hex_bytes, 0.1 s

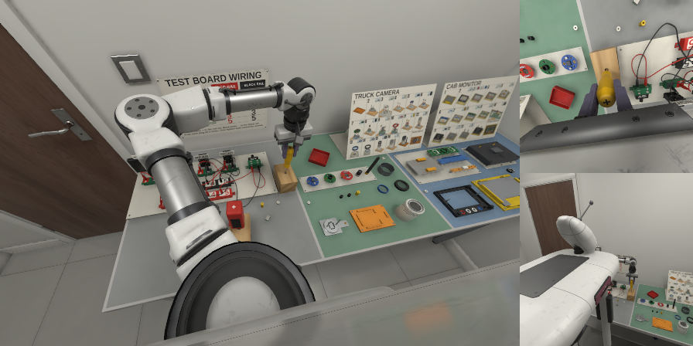R 107 469 451, 1 100 -3, -97 0 -24, 27. Base. Head -11 52. Camera 655, 0 79 61, 100 0 0

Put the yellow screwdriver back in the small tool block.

7FC7FF83B800800800FF5800800800800800
